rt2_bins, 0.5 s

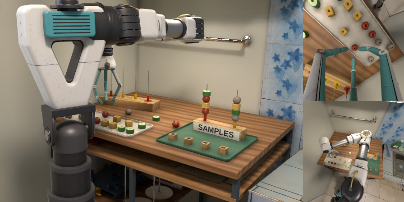R 438 -358 81, 0 0 -100, 82 57 0, 41, tips 0 -27 199, 23 13 200, -23 14 199. Base. Camera -958 381 501, 79 -56 -26, -57 -82 2

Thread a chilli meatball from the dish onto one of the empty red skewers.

0 129 129 121 128 128 128 195 128 128 128 128 128 128 128 128 128 128 128 128
